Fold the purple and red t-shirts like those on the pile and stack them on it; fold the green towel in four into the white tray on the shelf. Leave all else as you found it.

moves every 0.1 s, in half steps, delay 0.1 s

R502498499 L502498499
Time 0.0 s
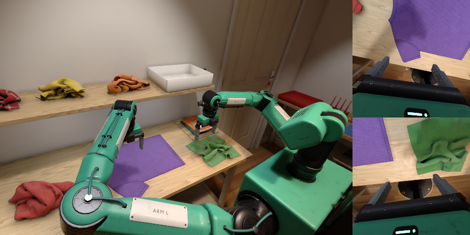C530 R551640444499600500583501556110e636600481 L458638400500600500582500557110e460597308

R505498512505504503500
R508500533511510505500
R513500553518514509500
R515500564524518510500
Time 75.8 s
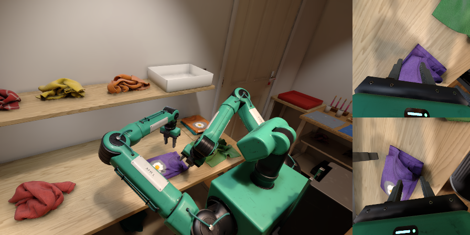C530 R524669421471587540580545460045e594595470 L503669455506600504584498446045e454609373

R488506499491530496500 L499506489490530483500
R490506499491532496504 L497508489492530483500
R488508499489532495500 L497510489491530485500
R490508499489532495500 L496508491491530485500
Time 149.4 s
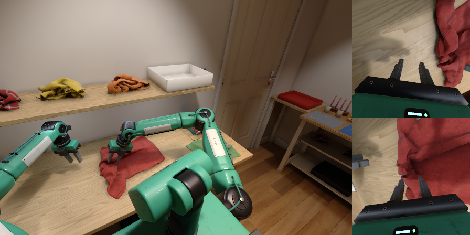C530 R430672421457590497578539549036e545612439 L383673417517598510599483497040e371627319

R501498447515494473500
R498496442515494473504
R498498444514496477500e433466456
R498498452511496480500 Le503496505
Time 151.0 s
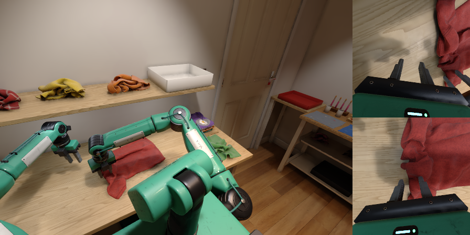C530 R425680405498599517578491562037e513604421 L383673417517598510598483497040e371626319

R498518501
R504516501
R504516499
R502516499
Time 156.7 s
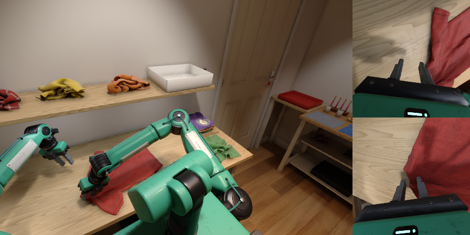C530 R414684376458590496563532571028e514609425 L375673411530595512595470502040e368631313

R498464522501508494500e502482492 L487494484503496488500e495506488
R492468541505514487500 L487488484504494484497
R485470558507520481500 L488484482505492481500
R482474570507524479503 L489484479505492479497
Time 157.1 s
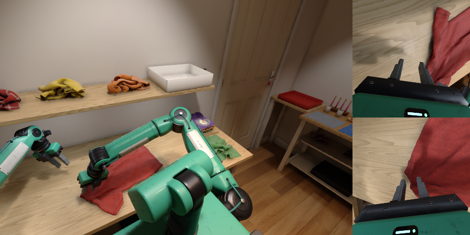C530 R413677381462592500568529568028e514605423 L372672408537592515592462505038e367632309

R481482576508526477500 L489484479508492477500
R481488576506526477500 L489484477508492477500
R480496578504526476500 L489484477507492479500
R480502579504526476500 L491484479507494479500
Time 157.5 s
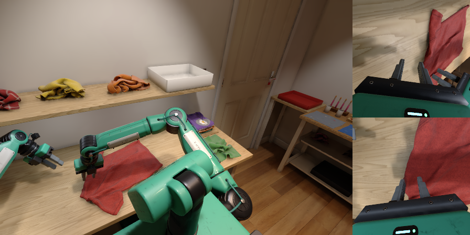C530 R409674396478597509583513555031e509605419 L369670404551584522584447508035e364636303

R479510581504526476500 L493484480507494479500
R479514581502526478500 L493486478507494479497
R483518574501522480500 L495486480507496481500
R487518561502518484500 L498490485506496485500e496508483
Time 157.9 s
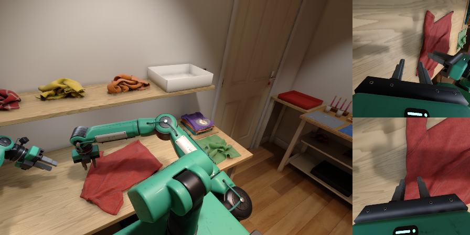C530 R404676413498599512592497538031e498612413 L366667399561574529575435508032e362640296

R493512535504510491500 L500492492
R499504512
R502498500502500500500
R502498500
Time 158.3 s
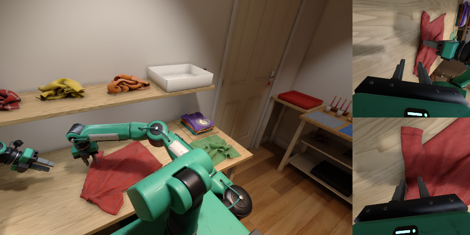C530 R402679421507599513595489530031e491617409 L366666397565569532570429508032e362640293

hold
hold
hold
L504498499
L506498501
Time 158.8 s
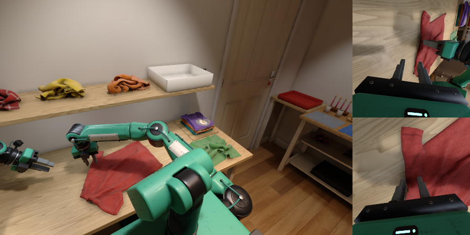C530 R402679421507599513595489530031e491617409 L366666397565569532570429508032e362640294

hold
hold
hold
R498504501500502498500
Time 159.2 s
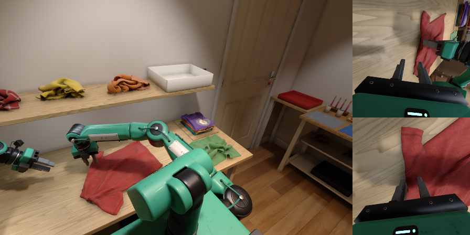C530 R402679421507599513595489530031e491617409 L366666398565569532570429508032e362640294

R491512502
R487518501501502496500 L502498499
R489518501503502497500
R494516500
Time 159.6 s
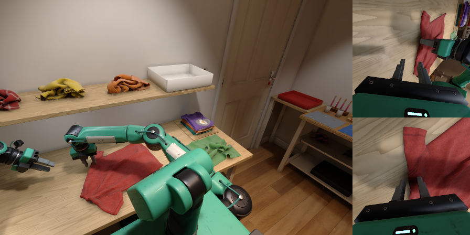C530 R399682422509599514595487529031e488620407 L366666398565569532570429508032e362640294

R500516500500502500500
R502514499
R502514499500500500500
R502514499
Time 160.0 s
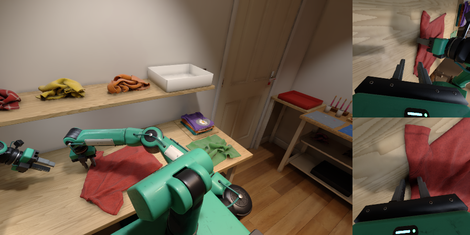C530 R399685422510599514595486528031e486623405 L366666398565569532571430508032e362640294

R504514499
R504510499
hold
hold
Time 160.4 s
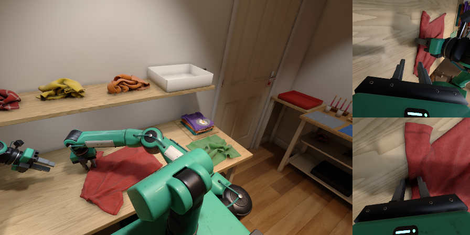C530 R399688422510599514595486528031e486624406 L366666398565569532571430508032e362640294

hold
R504504499500500500496
R506504500500500500491
R508504502
R508504502500500500495
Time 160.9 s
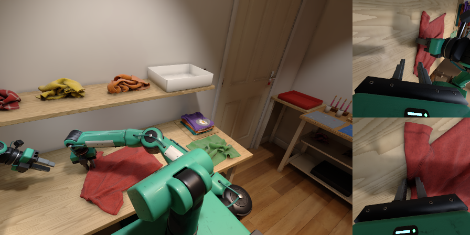C530 R399688422510599514595486528022e486624406 L366666398565569532570429508032e362640294

R508506502
R508506500500500500493
R508506502
R506506501500500500495
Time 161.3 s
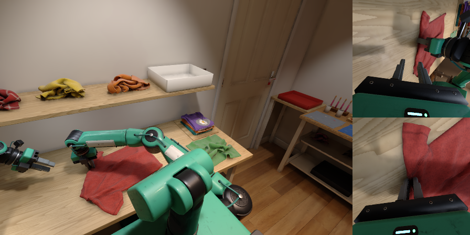C530 R400688422510598514595486528010e487624407 L366666398565569532571430508032e362640294

R508508500500500500495
R510508501
hold
hold
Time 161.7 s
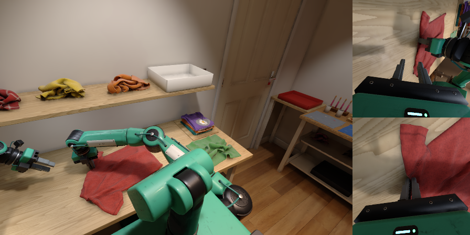C530 R400688422510598514595486528004e488623408 L366666398565569532570429508032e362640294

hold
R506500500498498510500
R507488498495496521500
R508478494491496529500
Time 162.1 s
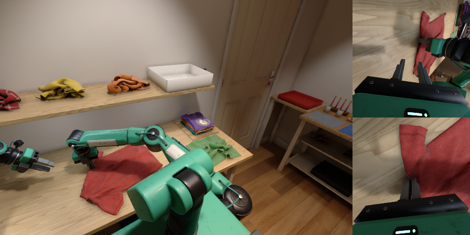C530 R401687422508599514595488529004e489622409 L366666398565569532570429508032e362640294

R508470492490494532500
R507466489489494536500
R507466489489494536500
R505468489489494536500
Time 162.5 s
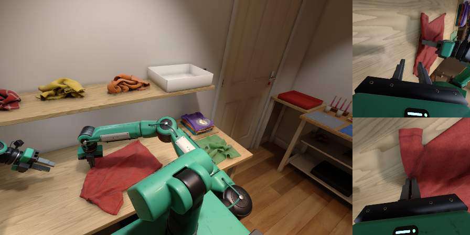C530 R402682421485599507594512532003e503617421 L366666398565569532570429508032e362640294

R505470487489494536500e561500542
R506472485489492536500e560506540
R506470483489492534500e559514538
R508472484487492534500e555520535
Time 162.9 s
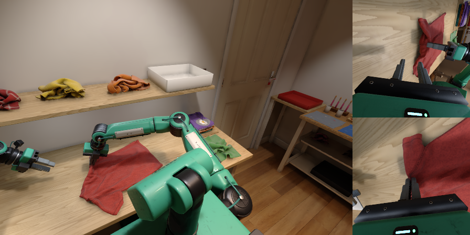C530 R402676419460592499586538535003e517615430 L366666398565569532570429508032e362640294

R506474483487492536500
R506476485489492536500
R506480485489492534500
R504482483487492534500
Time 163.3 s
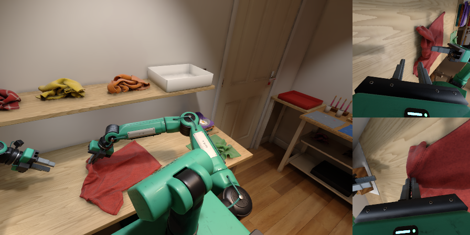C530 R403671415439578489571561535003e529619437 L366666398565569532570429508032e362640294

R504484483485492533500
R504484484485492535500
R506484485487492536500
R506484483487492536500
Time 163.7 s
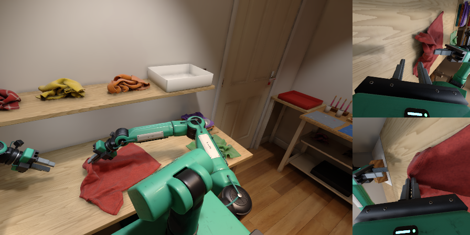C530 R404667412423560479552579532003e538629442 L366666398565569532570429508032e362640294

R504484483485492533500
R503488486486494530500
R504490491490494524500
R506494493494496515500
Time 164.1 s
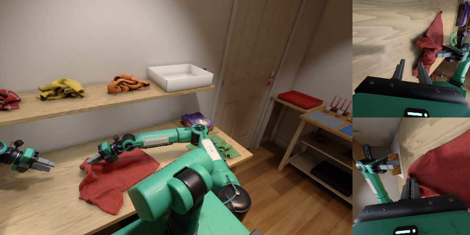C530 R404665410412538470530592526003e544642445 L366666398565569532570429508032e362641294

hold
hold
hold
hold
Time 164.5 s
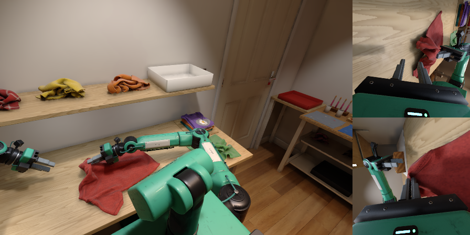C530 R405664409411531468524594524003e545648445 L366666398565569532570429508032e362641294

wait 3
L511498497502498490500
L522500493503496482504
L529502491503494474500
L535500492503492472503
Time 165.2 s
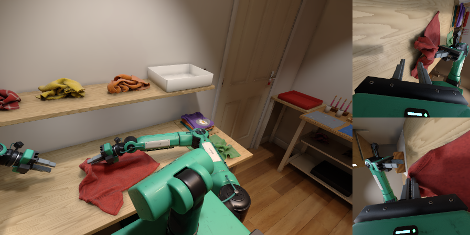C530 R405664409411531467524594524003e545648445 L368666397569564533566425508036e361642292

L536502495504492470500
L538502497504492470503
L539502502504492468500e501548490
L539502502502492468500e502554490
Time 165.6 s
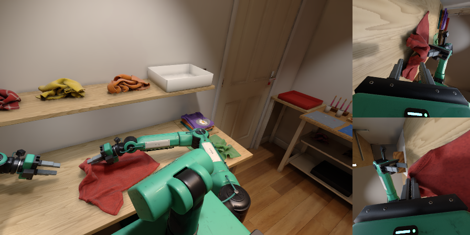C530 R405664409411531467524594524003e545648445 L375667396579548539548413509042e361649287

L542502505504492470500e504556491
L544502507503492474500e506556493
L545502509503492478500e507554496
L544502513503492480500e509550498
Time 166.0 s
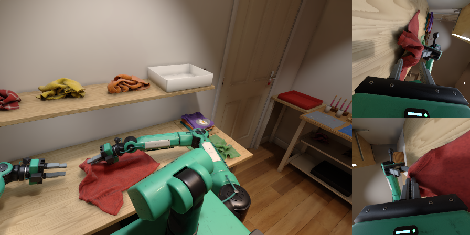C530 R405664409411531468524594524003e545648445 L383668397585529545528404510042e361660284

L545502518502494484500e511548505
L545504520501496488500e511546513
L542504521501498494500e512542518
L540504521e511534521
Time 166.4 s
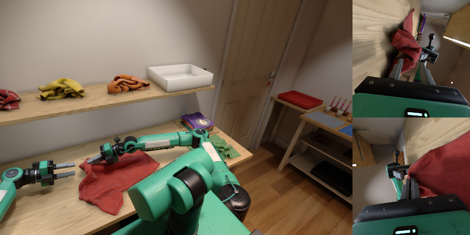C530 R405664409411531468524594524003e545648445 L392669401585519549516402509042e363670284

L536504520e509524521
L531504516
L518500511
hold
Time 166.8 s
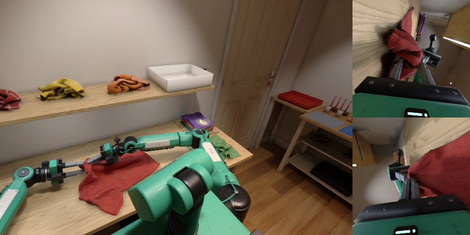C530 R405664409411531468524594524003e545648445 L399670405585518549515402509042e365675287

hold
hold
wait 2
L502496499500498500490
L502494499500498500490
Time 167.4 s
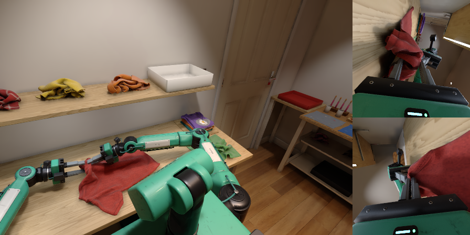C530 R405664409411531468524594524003e545648445 L400670406585518549515402509042e365675288

L502492499500500500490
L502492499500502500490
L504494499500500500490
L502496500500500500490
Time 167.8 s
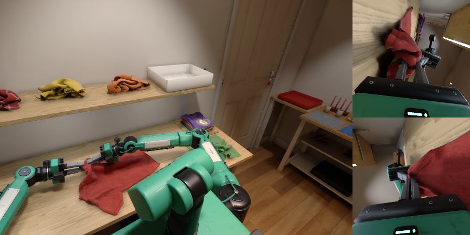C530 R405664409411531468524594524003e545648445 L400669406585518550515402509022e365674288

L502496499500500500492
L502496499500500500494
hold
R502496499 L502498500500500500495
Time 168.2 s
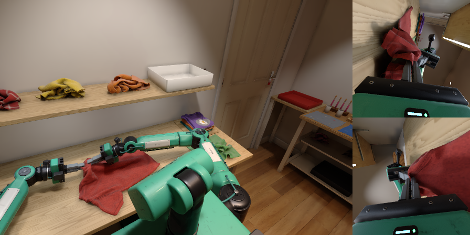C530 R405664409411531468524594524003e545648445 L400669406585517550515402509004e365674288

hold
hold
L502498499
Le496484501
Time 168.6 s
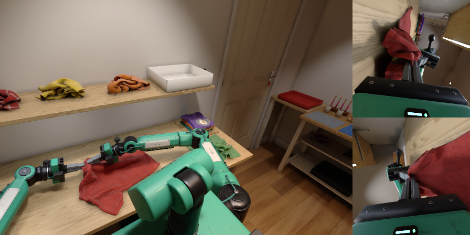C530 R405664409411531468524594524003e545648445 L400669406585517550515401509003e365674288

Le490466498
L502498499e488454497
R502498499 Le490454499
Le491456502
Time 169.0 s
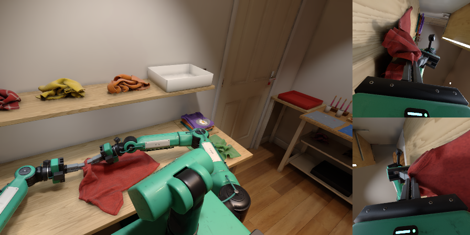C530 R405664409411531468524594524003e545648445 L400669406585517550515401509003e363668287

Le492454500
Le493456502
hold
hold
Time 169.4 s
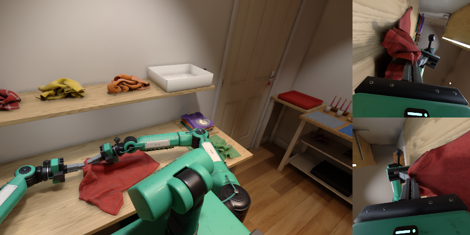C530 R405664409411531468524594524003e545648445 L400669406585517550515401509003e361659286

hold
hold
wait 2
R523492506500500502522
R544484513502500500524e542494506 Le501504504
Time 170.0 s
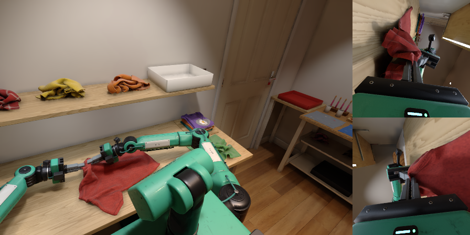C530 R405664409411531467524594524003e545648445 L400669406585517550515401509003e361658286

R562478522506502493500
R567474521512502485504
R567472521516502477500
R564474523519502474500
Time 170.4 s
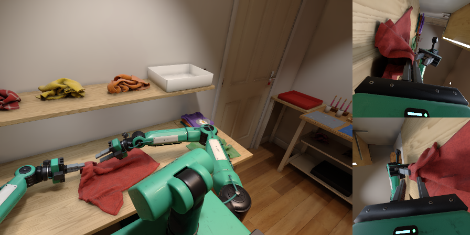C530 R417660414413539471531591529028e556641447 L400669406585517550515401509003e361658286

R562478522520502472500
R559484521520502470505
R554490522520502470500
R548494523520502472500e511452490
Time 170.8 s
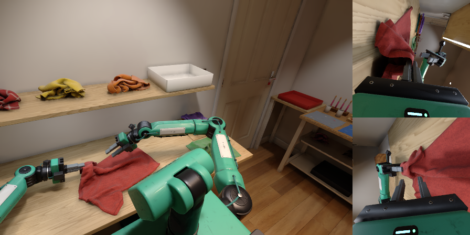C530 R430656418422559479549578540033e564629446 L400669406585517550515401509003e361658286

R540498521517502473500e504458491
R533500517514502477500e498464491
R518500509
R508498502503500495503
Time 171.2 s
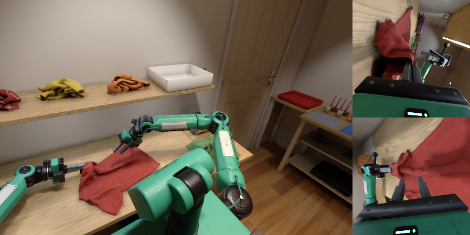C530 R437656422434574488561563548033e566619444 L400669406585517550515401509003e361658286

hold
hold
hold
hold
L494494500500500508500
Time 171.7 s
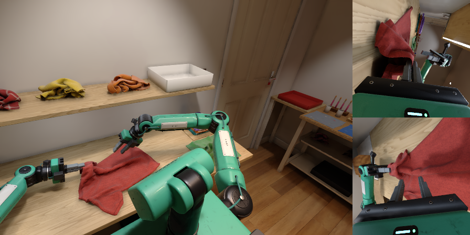C530 R437656422435575488562562548036e566618443 L400669406585517550515401509003e361658286

L485490500499500518500e500494508
L479486503500498525500e500494508
L474486504499498527500e500490508
L472484505499498529500e499480512
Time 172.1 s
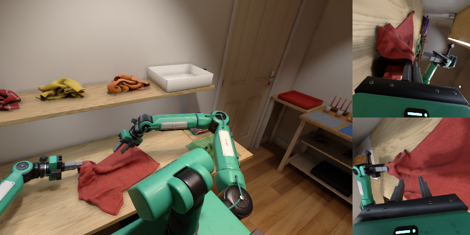C530 R437656422435575488562562548036e565618443 L396667406582528550527404509003e361657286

L473486508499498529500
L475488508499496529500
L473490510501494529500
L471490509501494529500
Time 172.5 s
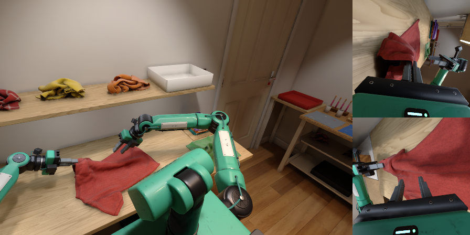C530 R437656422435575488562562548036e565618443 L390665408573544552546412511003e361652288

L473490510501496529500
L477492511501496527500
L481494510501496521500
L488496505501498513500
